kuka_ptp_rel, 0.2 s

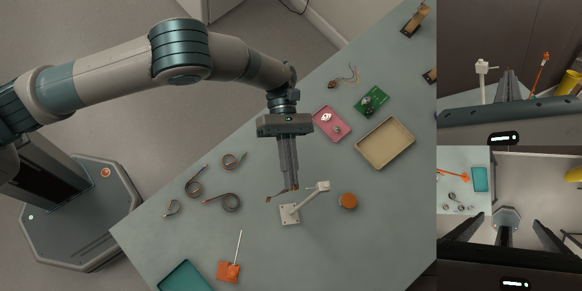R joints 135 10 -99 79 -47 98 -111, 523 20 621, 0 0 -100, 0 -100 0, 128. L joints 140 43 125 90 90 93 -129, 548 659 429, 87 -46 -18, -40 -87 27, 2. Torso joints 799. Camera 616 409 1303, -26 17 -95, 55 84 0

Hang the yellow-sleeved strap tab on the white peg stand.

R: PTP_REL {A1 0.03, A2 0.04, A3 0.01, A4 0.08, A5 0.01, A6 -0.02, A7 0.04}
L: PTP_REL {A1 -0.09, A2 0.03, A3 0.10, A4 -0.31, A5 0.05, A6 -0.03, A7 0.24}
L: GRIP(0.0)
